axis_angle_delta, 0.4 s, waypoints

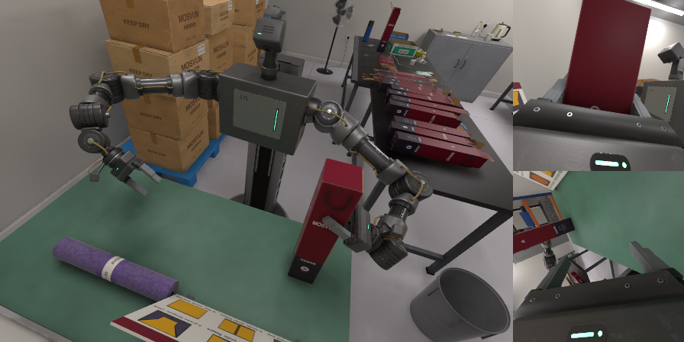R 541 -213 183, -5 78 -63, 5 -62 -78, 110. L 502 342 338, 6 -87 49, -100 -7 0, 85. Base. Camera 934 274 786, -70 -22 -68, -37 92 9

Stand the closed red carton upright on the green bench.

right position: 0.0 0.0 0.0
left position: 0.0 -0.1 0.0; rotation: -0.91 -0.41 0.01 0.6; gripper: 11.0
base: 0.0 0.0 0.0
